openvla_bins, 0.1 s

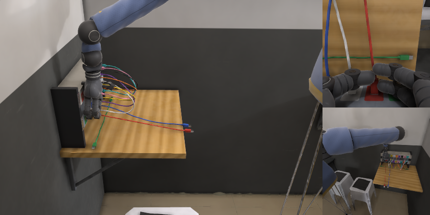R -282 34 1215, -6 87 49, -8 48 -87, 0, tips 0 -14 159, 15 3 160, -15 13 161. Base. Camera 1557, 1 -88 -47

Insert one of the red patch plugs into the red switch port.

126 128 128 130 127 129 0 128 128 128 128 128 128 128 127 127 128 128 128
